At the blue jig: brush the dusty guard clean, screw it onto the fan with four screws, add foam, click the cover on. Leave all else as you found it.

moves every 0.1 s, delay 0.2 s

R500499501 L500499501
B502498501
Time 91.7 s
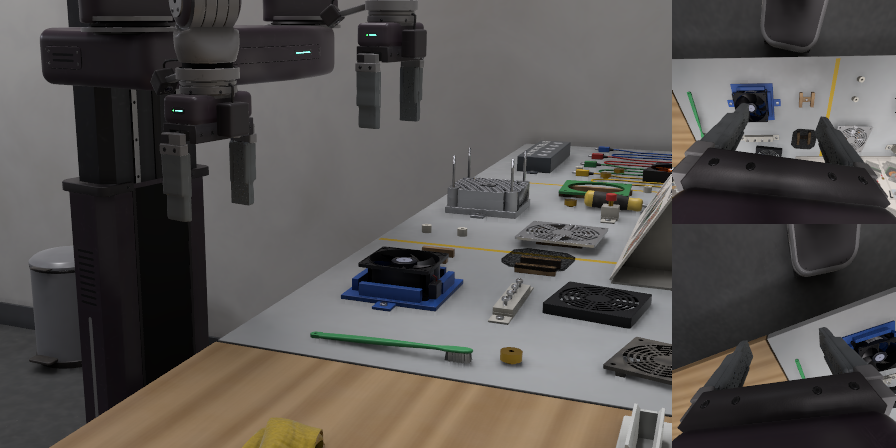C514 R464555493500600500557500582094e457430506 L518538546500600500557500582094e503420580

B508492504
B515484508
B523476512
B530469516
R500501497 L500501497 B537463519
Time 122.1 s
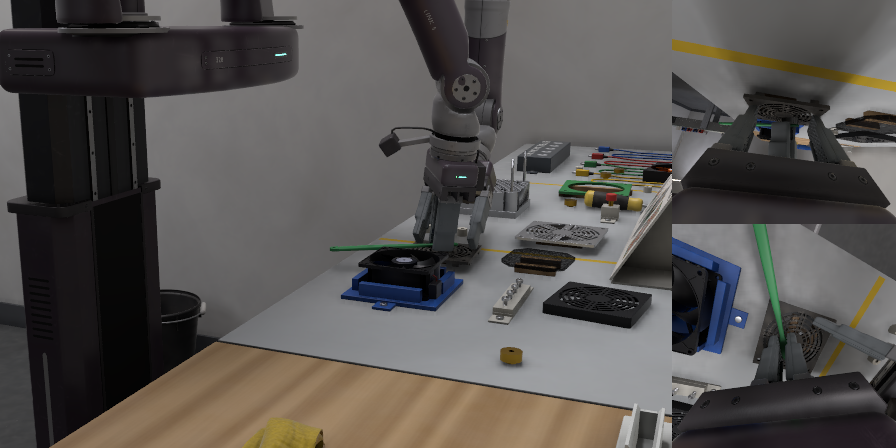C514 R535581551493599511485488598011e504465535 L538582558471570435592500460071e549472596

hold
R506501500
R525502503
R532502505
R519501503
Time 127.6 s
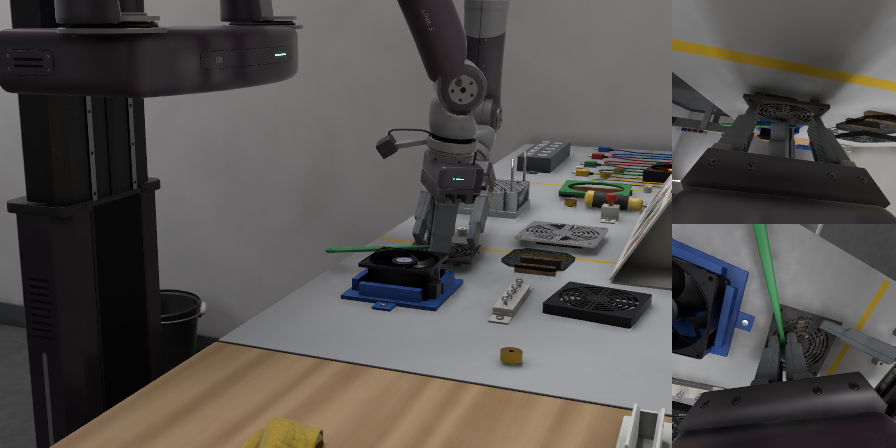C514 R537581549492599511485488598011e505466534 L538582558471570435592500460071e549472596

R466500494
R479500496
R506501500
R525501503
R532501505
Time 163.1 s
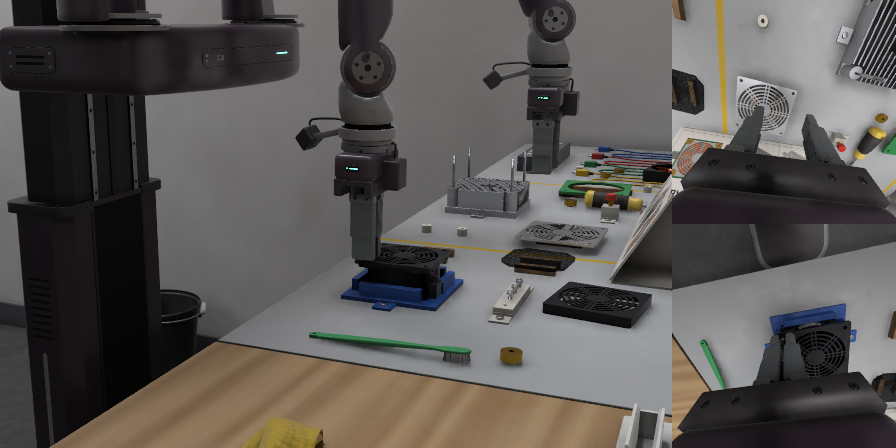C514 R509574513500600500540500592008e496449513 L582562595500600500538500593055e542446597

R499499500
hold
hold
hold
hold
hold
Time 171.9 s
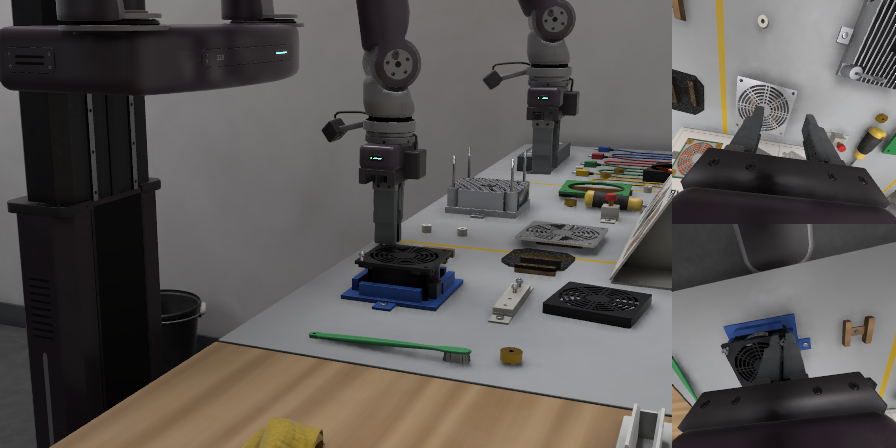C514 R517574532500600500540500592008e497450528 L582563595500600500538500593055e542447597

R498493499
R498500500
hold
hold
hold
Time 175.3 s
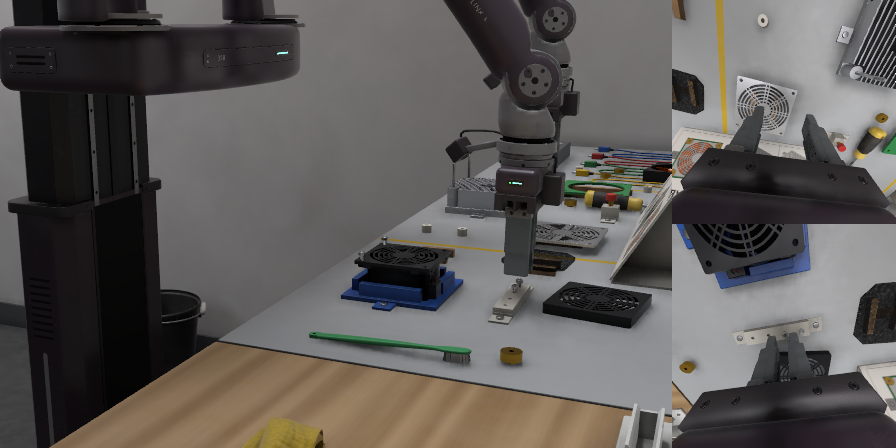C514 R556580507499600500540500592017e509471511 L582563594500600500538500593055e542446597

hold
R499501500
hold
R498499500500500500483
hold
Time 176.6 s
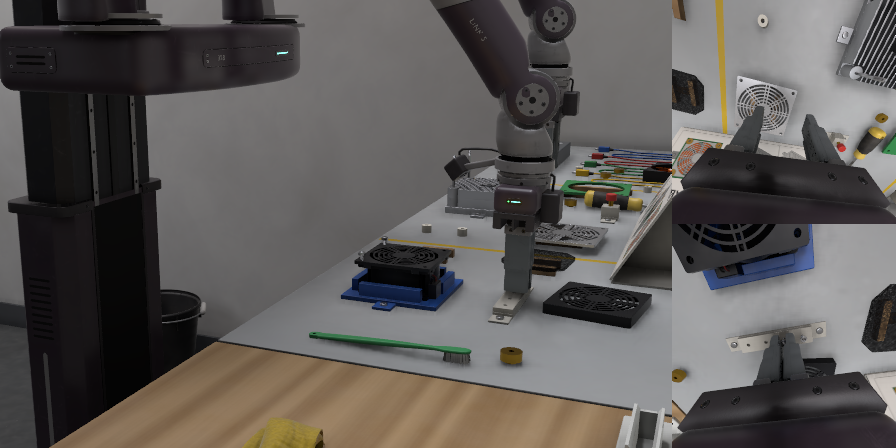C514 R556581507500600500540500592008e509472511 L582563595500600500537500593055e542446597

R488463509
R475476519
R465489527
R461496530
R465501528
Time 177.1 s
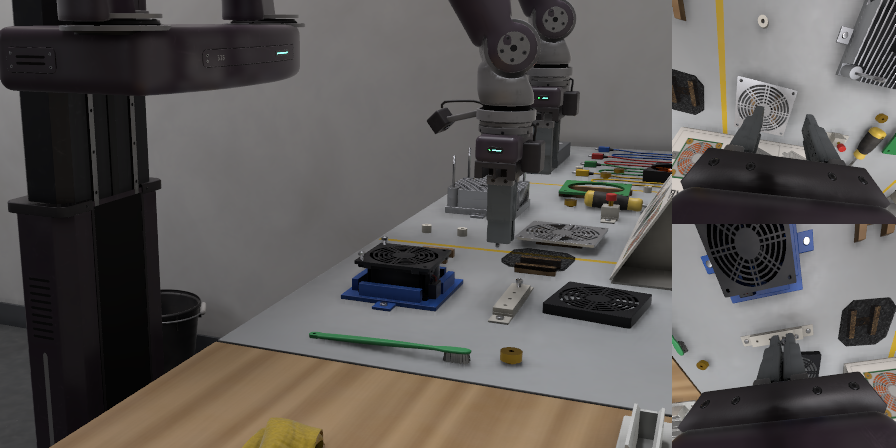C514 R547568515500600500540500592008e504455515 L582562595500600500537500593055e542446597

R475508519
R485511510
R494507504
hold
hold
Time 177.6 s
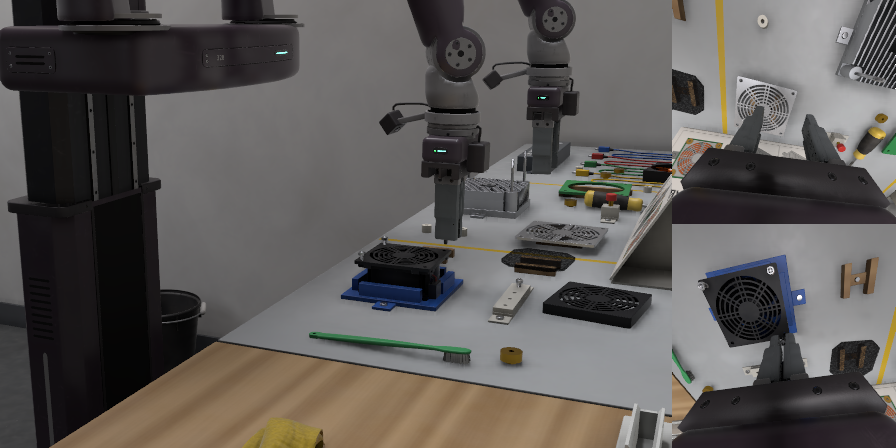C514 R536571524500600500540500592008e501453521 L582563595500600500538500593055e542446597

hold
hold
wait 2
R498500499
R498501500
R497502500
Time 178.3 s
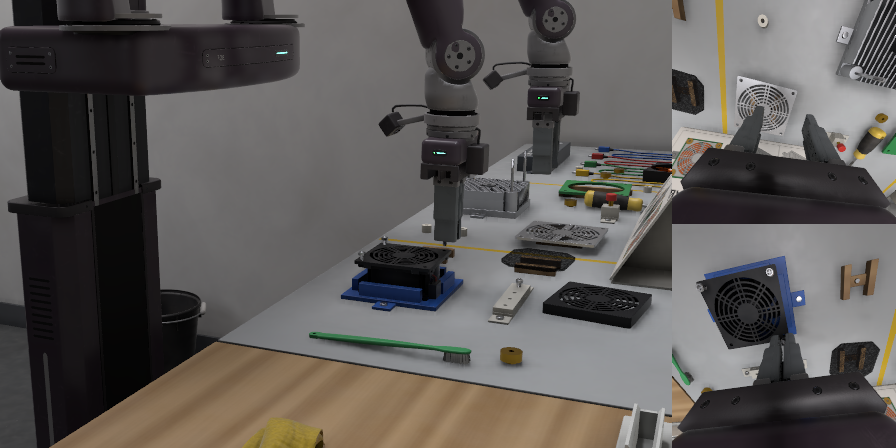C514 R536571524500600500540500592008e501453521 L582563595500600500538500593055e542446597

R498502500
hold
R499501500
R499501499
R500501499
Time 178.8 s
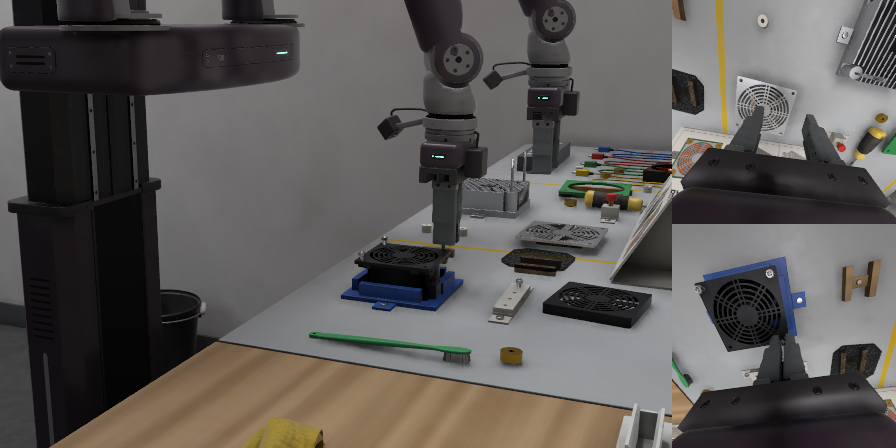C514 R535572524500600500540500592008e502454521 L582562595500600500538500593055e542446597

R500501499
R499501500
R498501500
R498501500
R499501500
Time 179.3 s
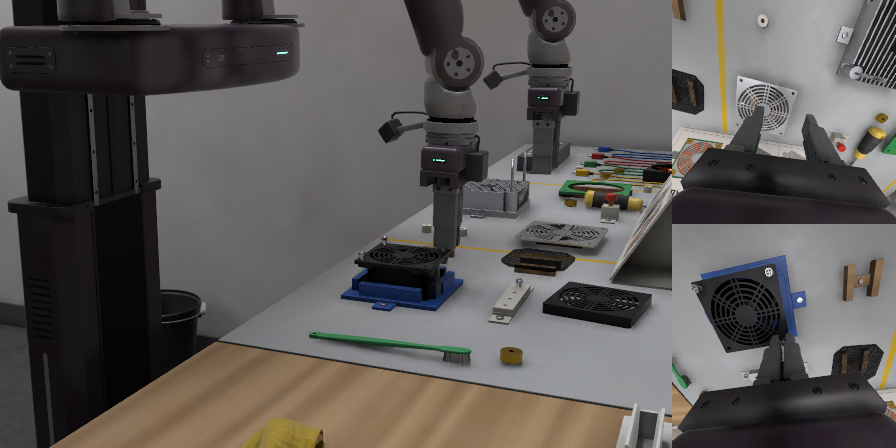C514 R536574524500600500540500592008e502455521 L582562595500600500538500593055e542446597

R499502500
hold
hold
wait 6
R499499499500500500510
R499499499500500500509
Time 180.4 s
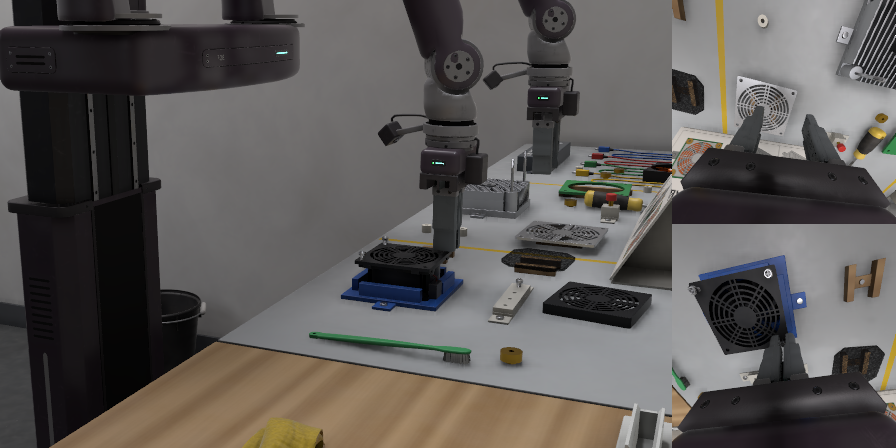C514 R536574524500600500540500592008e502456522 L582563595500600500537500593055e542446597

hold
hold
R504495497
R513487493
R526487487500500499500
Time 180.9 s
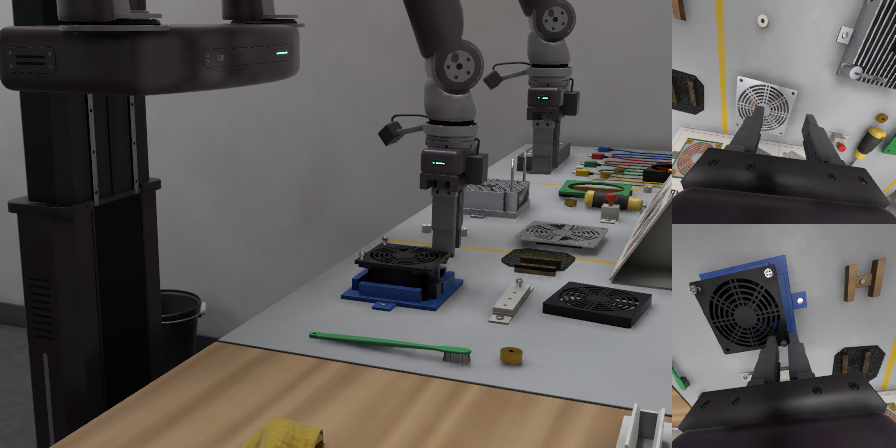C514 R536574524499600500540500592017e502455521 L582562595500600500538500593055e542446597

R538495481
R542504479
R539511481
R527517487
R512522494
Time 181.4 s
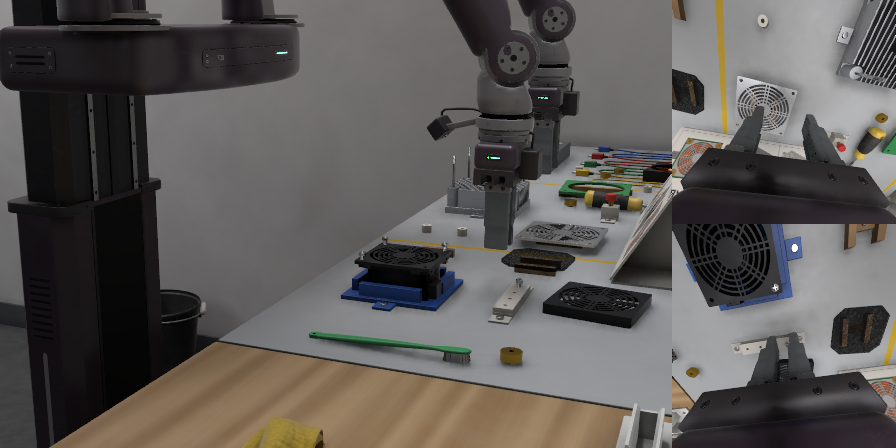C514 R555573515499600500540500592017e508464515 L582563594501600500538500593055e542446597

R502522499
R499517500
R499511500
hold
hold
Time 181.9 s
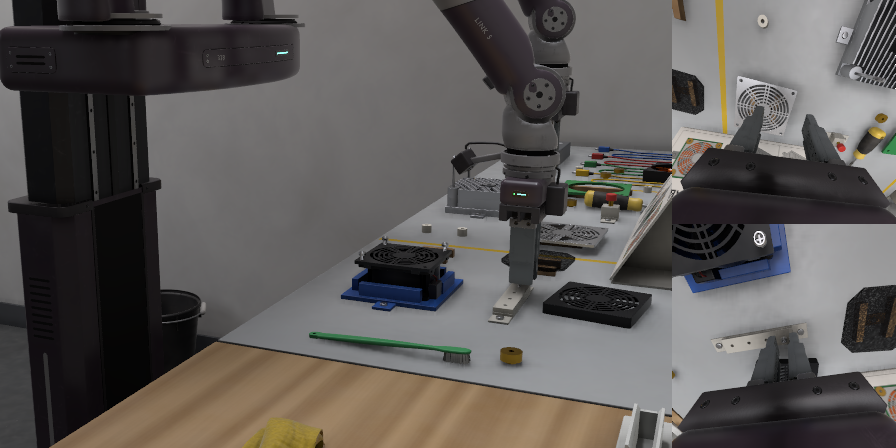C514 R558583513500600500540500592017e509476514 L582562595501600500537500593055e542446597

hold
R498499499500500500483
hold
hold
hold
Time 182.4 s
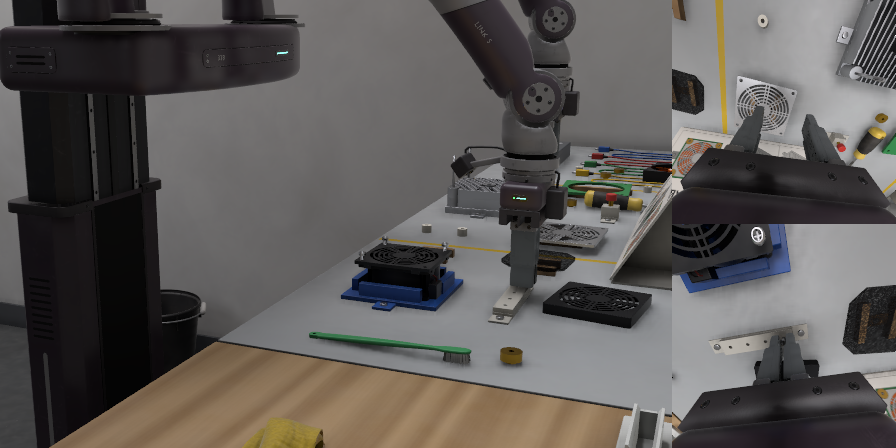C514 R558583513500600500540500592008e509476514 L582562595500600500537500593055e542446597

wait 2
R499493500
R499482500
R494470499
R486461496
R473466492
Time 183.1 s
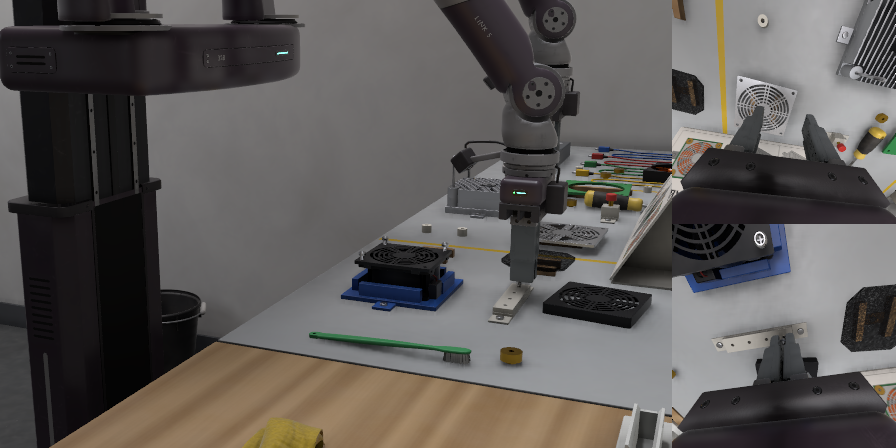C514 R558578513500600500540500592008e509469514 L582563594500600500538500593055e542446597

R458482489
R448495486
R445499485
R453503487
R466510491
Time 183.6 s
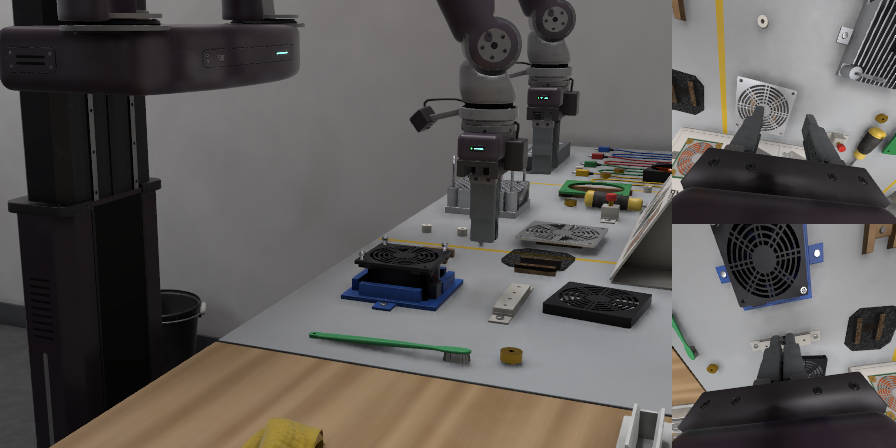C514 R540568508501600500540500592008e500450511 L582562595500600500538500593055e542446597

R480511494
hold
hold
R499499500
hold
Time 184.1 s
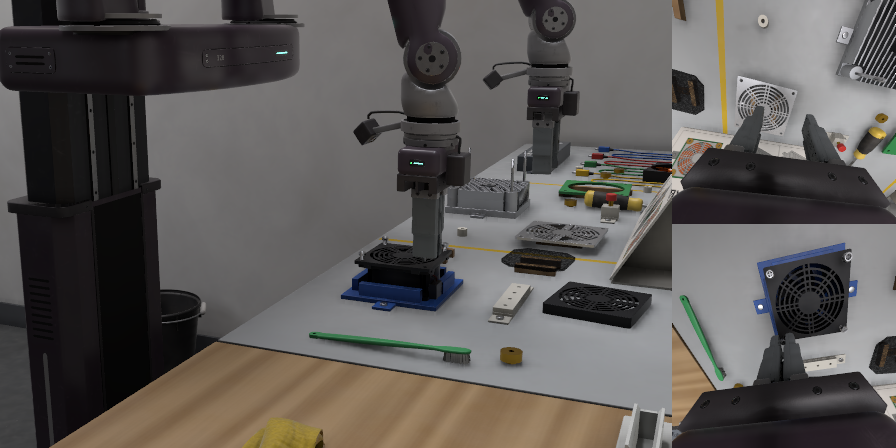C514 R527571505500600500540500592008e499450508 L582563594500600500537500593055e542446597

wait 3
R499500499
R499502499
R499503498
hold
R500501499
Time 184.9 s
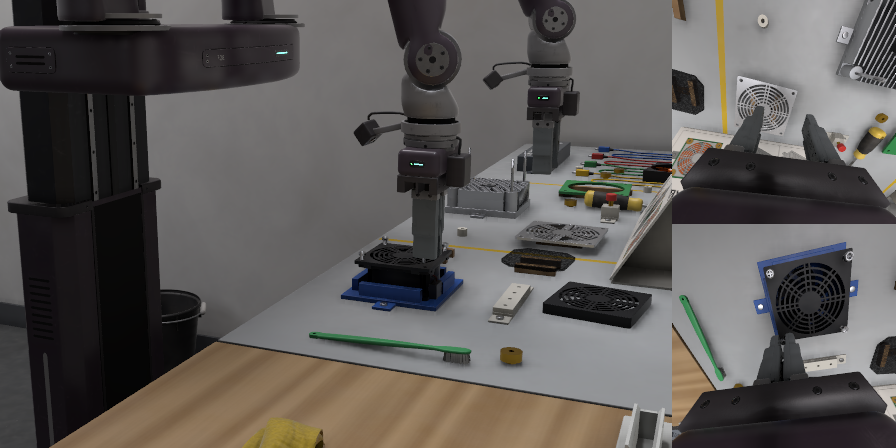C514 R527572505500600500540500592008e499451508 L582562595500600500538500593055e542446597

hold
R499501500
R499501500
R499501499
R499501500
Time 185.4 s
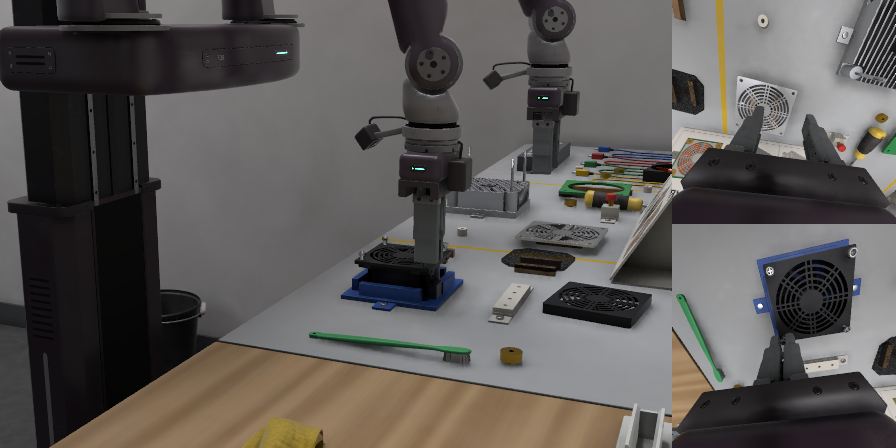C514 R528573504500600500540500592008e499452508 L582562595500600500538500593055e542446597

R499502500
hold
R499501500
R499501500
R499501500
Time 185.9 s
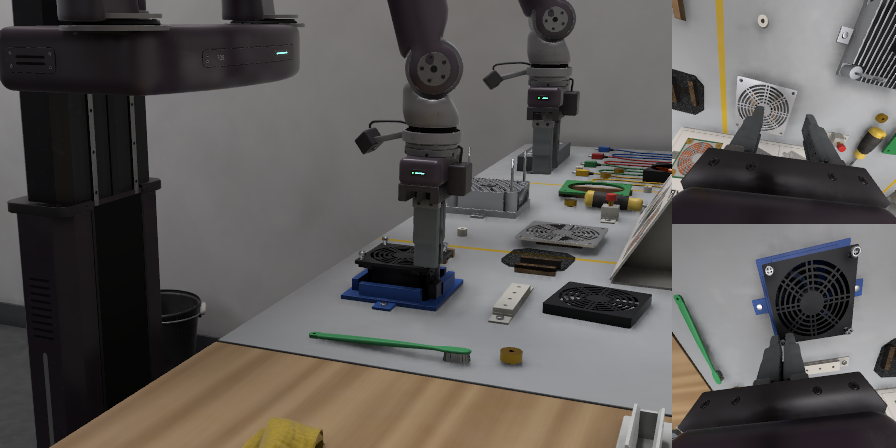C514 R528574504500600500540500592008e500453508 L582562595500600500538500593055e542446597

hold
hold
hold
R498499500500500500510
R499499500500500500509
hold
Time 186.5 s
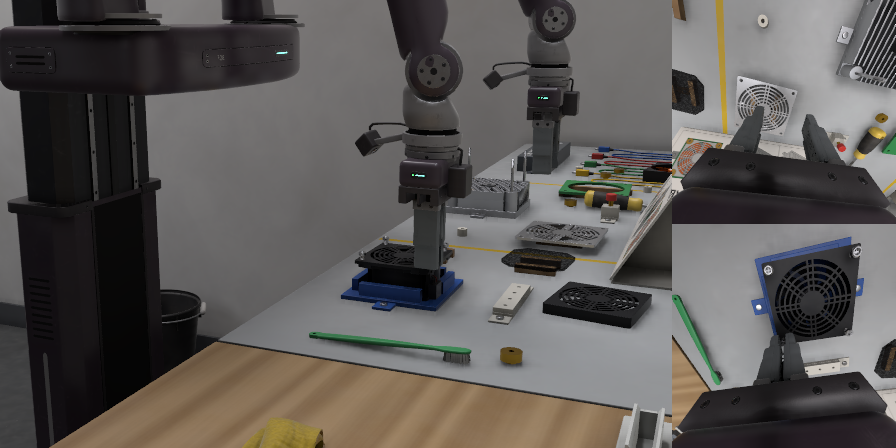C514 R528575504500600500540500592008e500453508 L582562594500600500538500593055e542446597

hold
R498494499
R498483499
R499475500
R499473500
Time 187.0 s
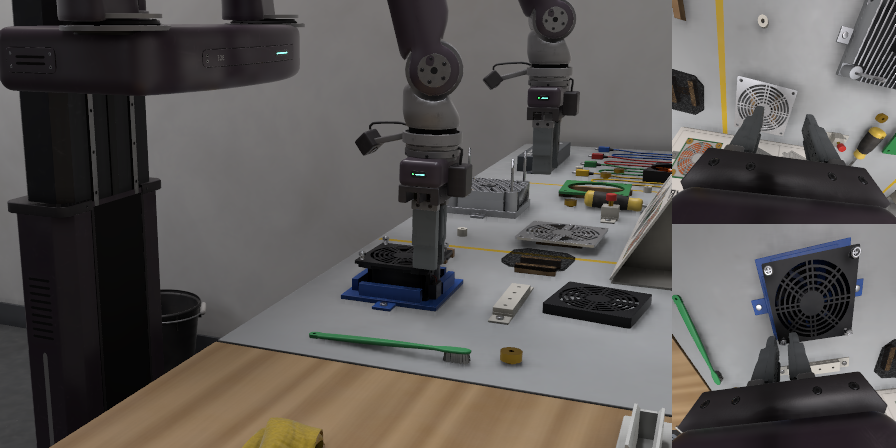C514 R528573504500600500540500592017e499451508 L582563594500600500538500593055e542446597

R499478500
hold
hold
R499500499
hold
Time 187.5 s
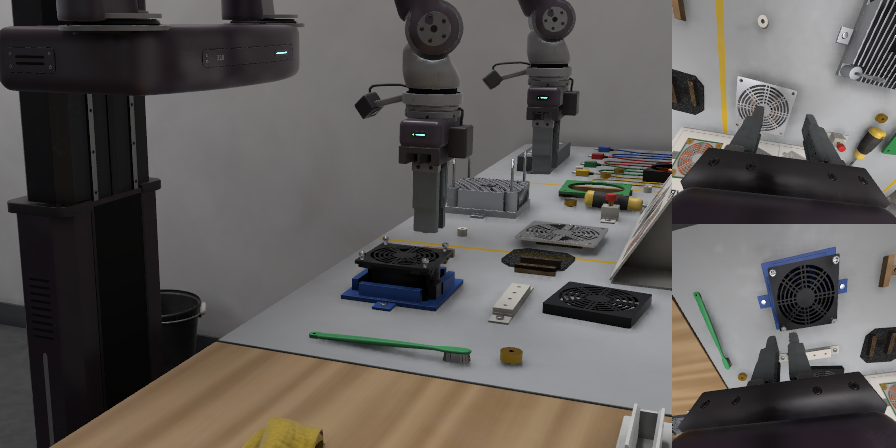C514 R528563504500600500540500592017e496444508 L582562595500600500537500593055e542446597

hold
hold
B501503500
B505511500
B511522500
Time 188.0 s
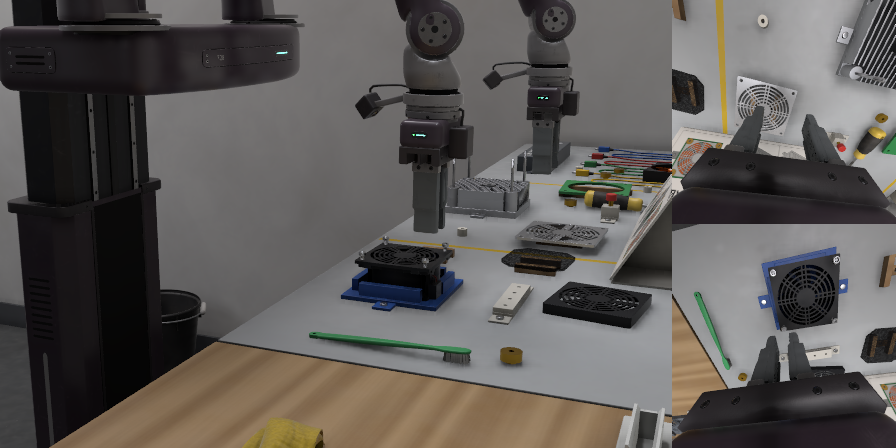C514 R528563504500600500540500592017e496444509 L582562595501600500537500593055e542446598

B516533500
B520543500
B524551500
B526556499
B527558499
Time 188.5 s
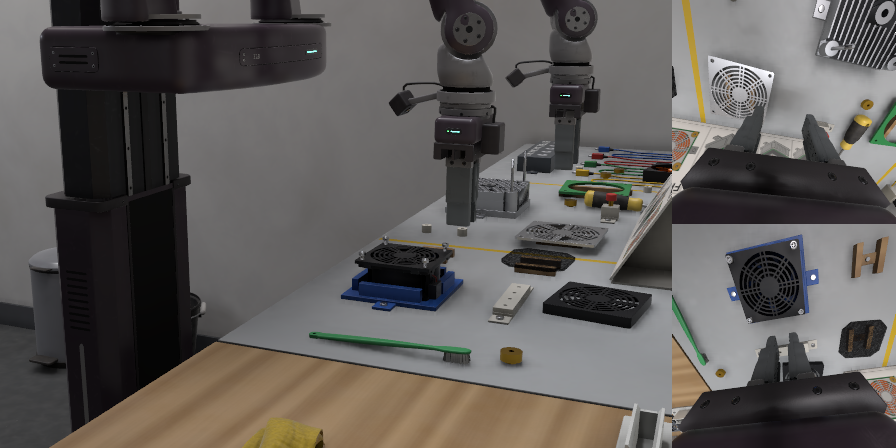C514 R544563518500600500540500592017e512444522 L598563608500600500537500593055e557447611

B527557500
B525554500
B523548500
B519541500
B515531500
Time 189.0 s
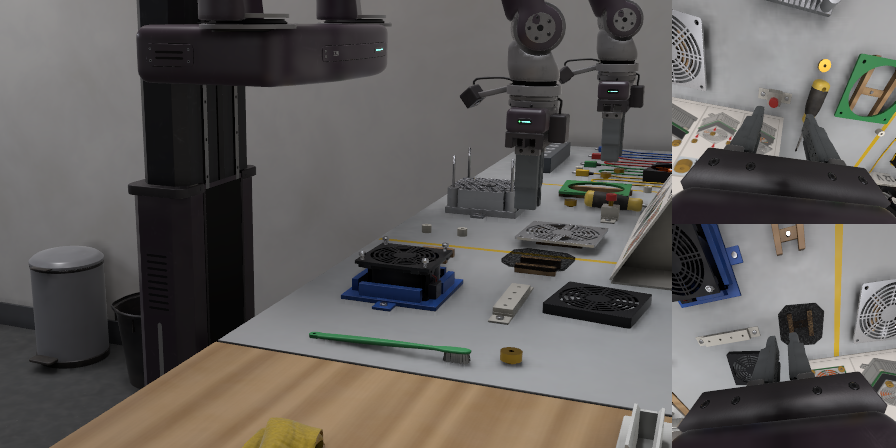C514 R568563540500600500540501592017e536444544 L622563630500600500538500593055e582446633

B509520500
hold
hold
hold
hold
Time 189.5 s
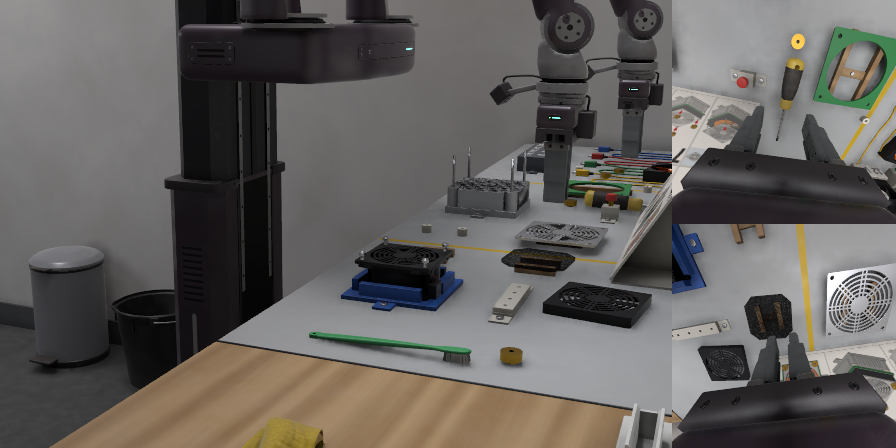C514 R575563547500600500540500592017e543444551 L629562637500600500538500593055e589446640

hold
hold
hold
hold
hold
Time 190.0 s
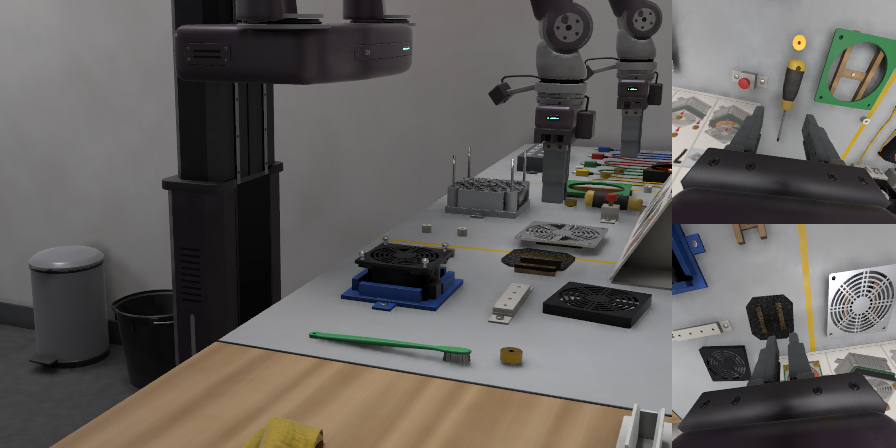C514 R576563547500600500540500592017e543444551 L630563637500600500538500593055e589446640

hold
hold
hold
hold
hold
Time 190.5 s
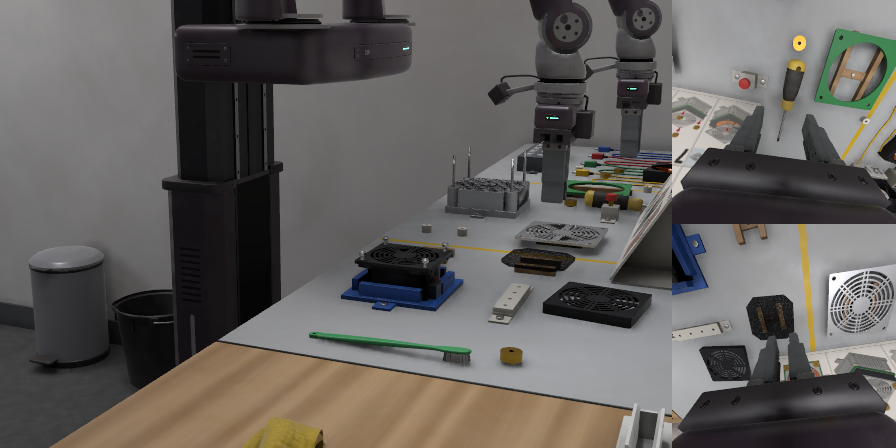C514 R575563547500600500540500592017e543444551 L629563637500600500538500593055e589446640

L501516502500501500500
L503534504
L504541505500501500500
L504539505500501499500
L502533503500501499500
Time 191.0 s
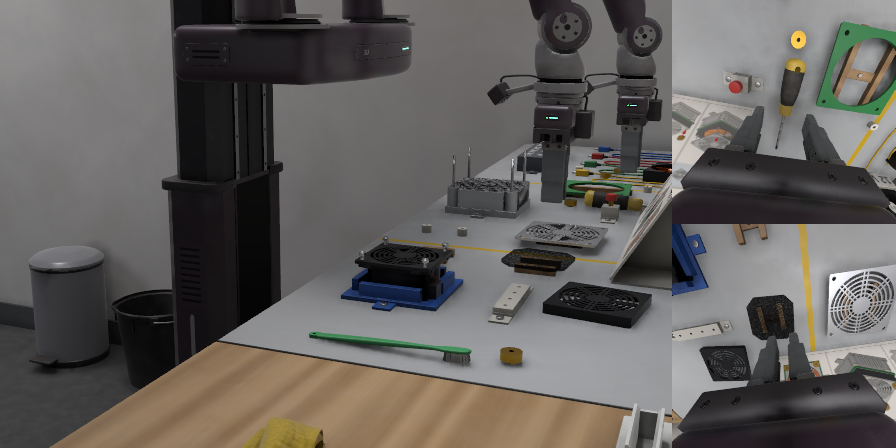C514 R575563547500600500540500592017e543444551 L631574638500600500539500592055e593457641

L500526501
L499518500
L499513500500500499460
L499507499500500499460
L499501499500500500463
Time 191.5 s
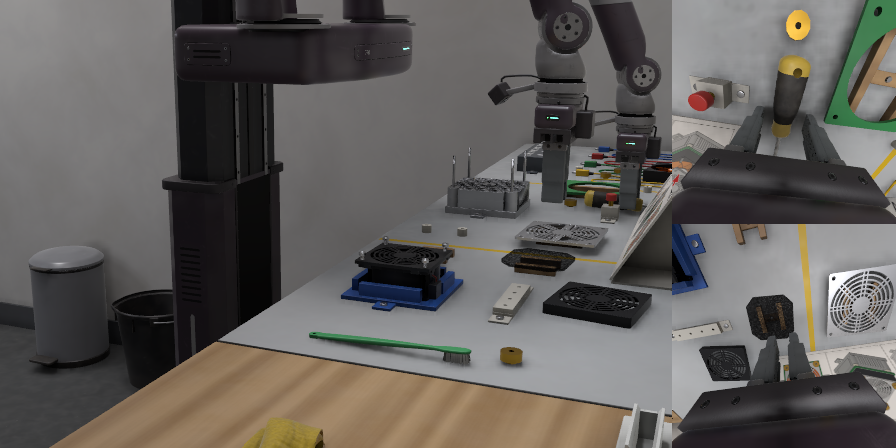C514 R575563547500600500540500592017e543444551 L631588639500600500540500592037e595469641

hold
hold
hold
L499497499
L499482499
L499464500500499499500
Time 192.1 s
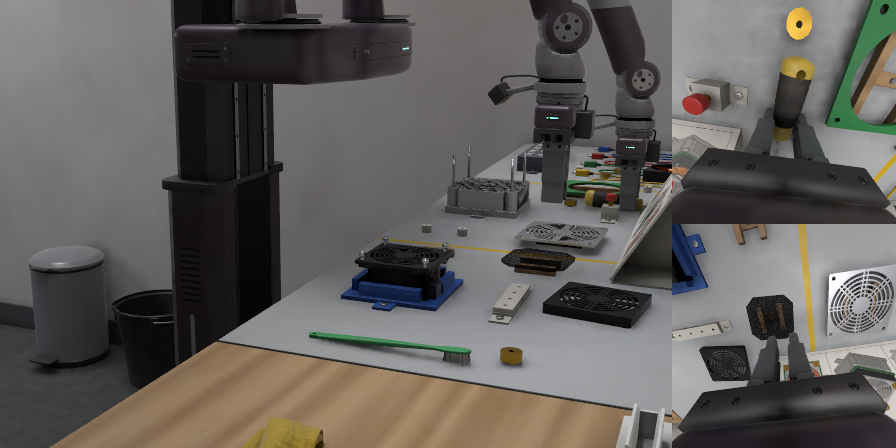C514 R575563547500600500540500592017e543444551 L631588639500600500540500592029e595469641

L498457500500495500500
L497459500500488500500
L496469501500474500500
L496480501500460501500
L496487501499452501500
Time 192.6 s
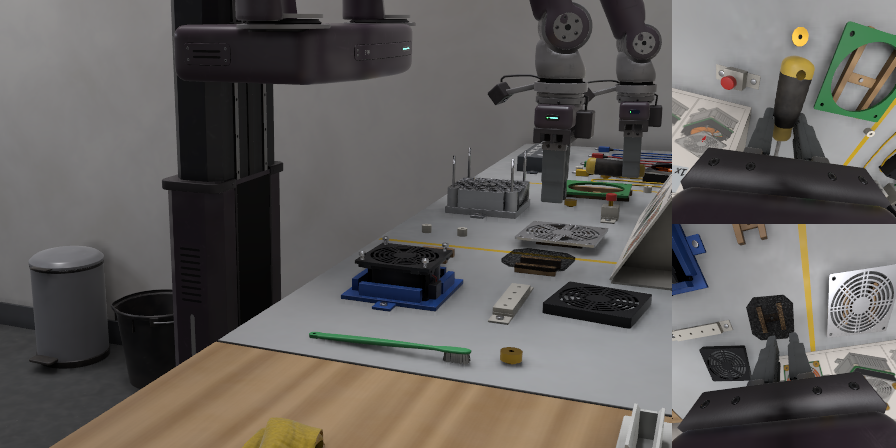C514 R575563547500600500540500592017e543444551 L631570639501600500520500598029e591453641

L495489501499450500500
L494489502499450500500
L494490502500450500500
L495490501500449500500
L496491501500453500500
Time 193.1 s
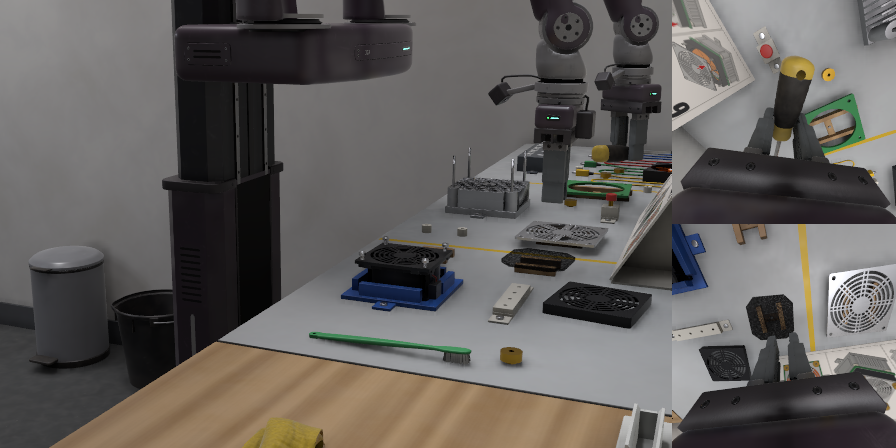C514 R575563547500600500540500592017e543444551 L629564640500600500435500576029e589447642

L497494500500471500500
L498498500500490500500
hold
hold
hold
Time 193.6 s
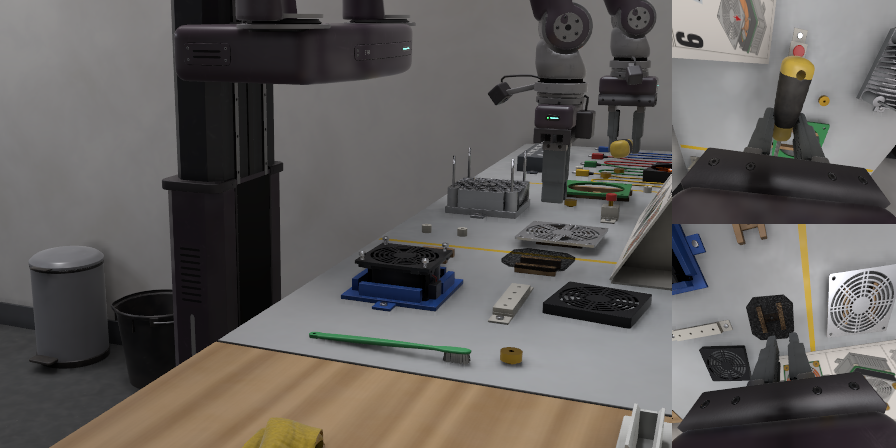C514 R575563547500600500540500592017e543444551 L628562641500600500408500540029e588446642

hold
L498498499
L497498499500499500500
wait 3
B499497500
B495489500
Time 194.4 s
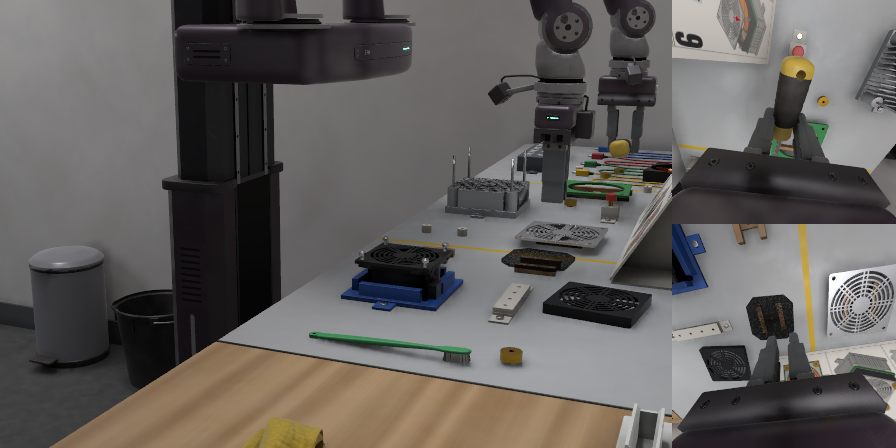C514 R575563547500600500540500592017e543444551 L627562641500600500408500539029e588445642

B489478500
B483466499
B478456499
B475449499
B473444499
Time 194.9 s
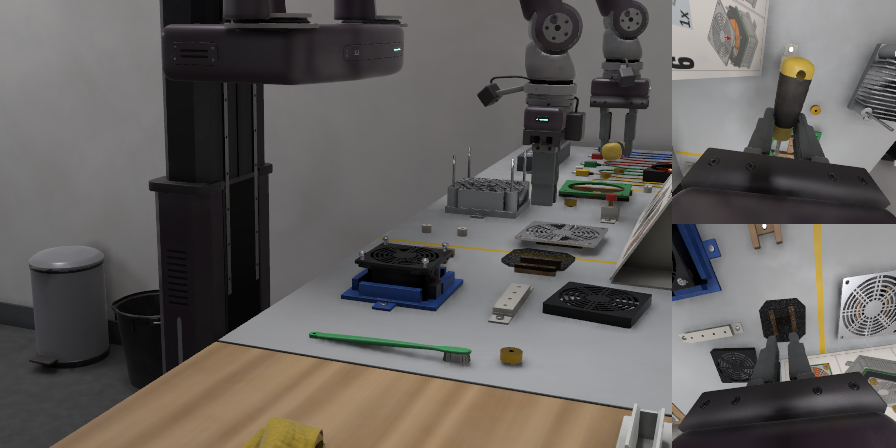C514 R566563539500600500540501592017e531444541 L619562633500600500408500539029e577445632

B472442499
B472444500
B474448500
B477454499
L500500501 B481463499
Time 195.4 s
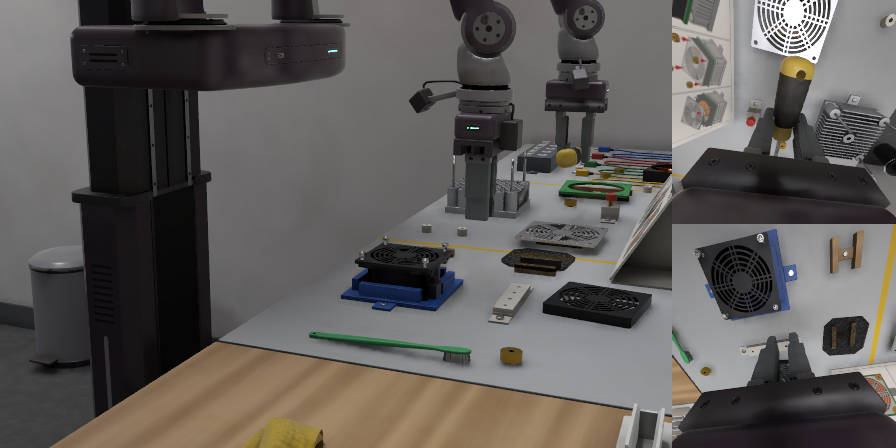C514 R540563517500600500541500591017e507444519 L593562610500600500408500539029e552445610

B487473499
B493485500
hold
hold
hold
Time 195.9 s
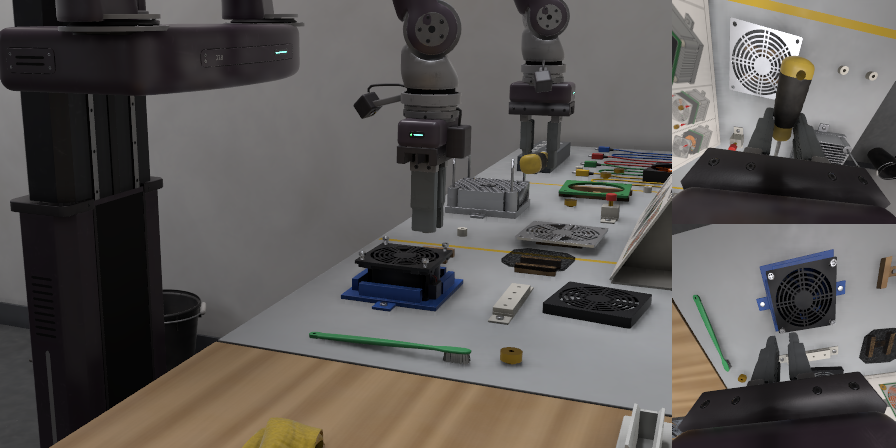C514 R527563505500600500541500591017e496444510 L580562598500600501408500540029e541446601

L498498500
hold
hold
hold
hold
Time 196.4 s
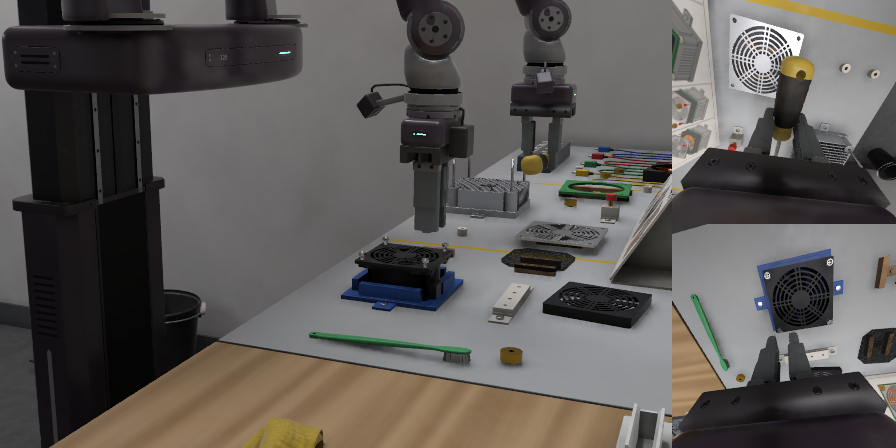C514 R528563506500600500541500591017e496444510 L581562599500600500408500540029e541445601

hold
hold
hold
hold
hold
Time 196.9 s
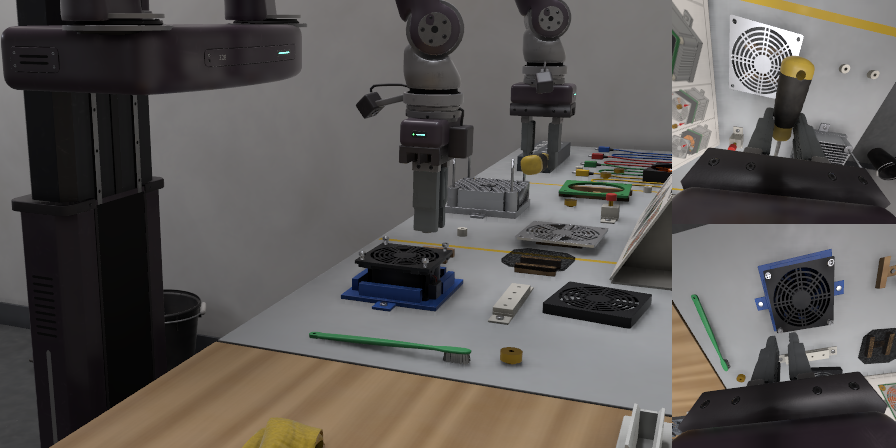C514 R528563506500600500541500591017e496444510 L581562599500600500408500540029e541445601

R497492507507500497540 L485499484
R495485514513500494540 L471500468
R493482515516500493540 L465500460
R493482515517500493513 L464500460
R495481516517499493500 L465500460
